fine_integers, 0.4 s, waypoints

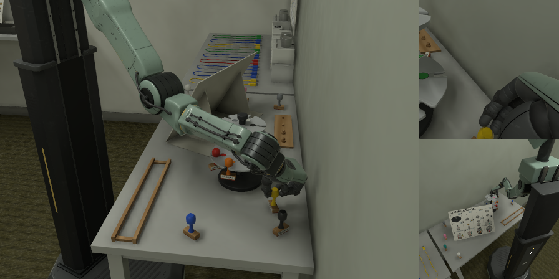R 678 10 66, -29 19 -94, 54 84 0, 22, tips 20 36 149, 31 77 150, 8 76 150, -13 48 80. Base. Camera 1007 -879 728, -46 75 -47, 86 52 0
67755,995,6586,-7849,-26867,-1410,2186,1961,3568,14866,3060,7706,14990,844,7624,14960,-1337,4827,7991,0,0,0

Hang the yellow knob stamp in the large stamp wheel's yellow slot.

67742,1004,6568,-7846,-26868,-1418,287,2058,4301,14694,2978,7328,14895,745,7303,14878,-1338,4827,7578,8,-1,0
